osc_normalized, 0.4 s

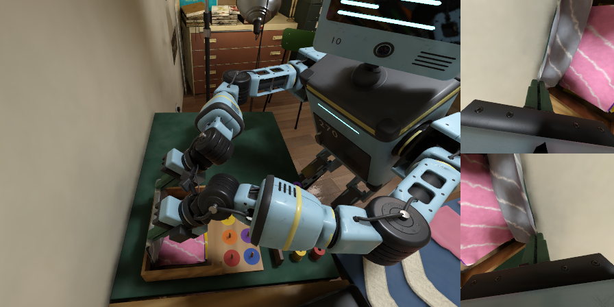R 737 -61 136, 66 -27 -70, 66 -25 71, 2. L 788 73 139, 67 -26 -70, -65 26 -72, 2. Base. Camera 760 344 643, -36 -61 -70, -89 45 6

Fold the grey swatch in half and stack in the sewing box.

[-0.128, 0.049, -0.121, 0.017, 0.064, -0.001, 0.92, -0.122, 0.048, -0.124, 0.017, 0.062, 0.000, 0.91, 0.000, 0.000, 0.000]
